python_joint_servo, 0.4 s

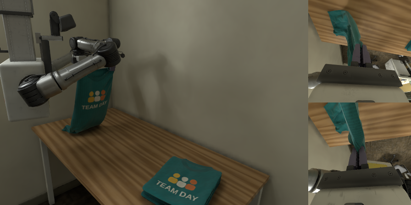R joints 114 2 -75 110 114 -93 96, 288 104 480, 5 7 -100, 28 -96 -5, 4. L joints 114 35 -91 95 114 -105 -101, 500 166 480, -8 3 -100, 28 -96 -5, 4. Torso joints 342. Base. Camera 99 -1260 690, 44 85 -29, 89 -45 3
right.servo_j([1.986, 0.033, -1.311, 1.928, 1.982, -1.617, 1.681])
right.gripper.move(0.004)
left.servo_j([1.984, 0.618, -1.586, 1.656, 1.992, -1.825, -1.769])
left.gripper.move(0.004)
torso.move(0.342)
base.move(0.000, 0.000, 0.000)

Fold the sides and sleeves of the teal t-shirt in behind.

right.servo_j([1.982, 0.033, -1.316, 1.935, 1.976, -1.612, 1.685])
left.servo_j([1.980, 0.620, -1.591, 1.660, 1.988, -1.817, -1.770])
torso.move(0.382)
